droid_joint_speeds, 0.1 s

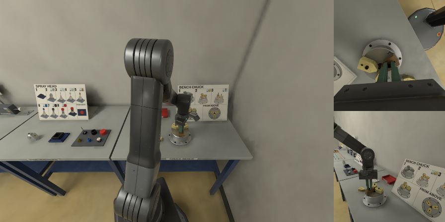R joints 40 32 96 0 52 -76, 349 -334 972, -1 0 -100, -59 81 1, 9. Torso joints 489. Base. Camera -91 -37 1543, 72 -32 -62, -40 -92 0

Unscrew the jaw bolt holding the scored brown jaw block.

[0.02, -0.02, 0.02, 0.06, -0.06, -2.21, 1.00, 0.000, 0.000, 0.000, 0.00]
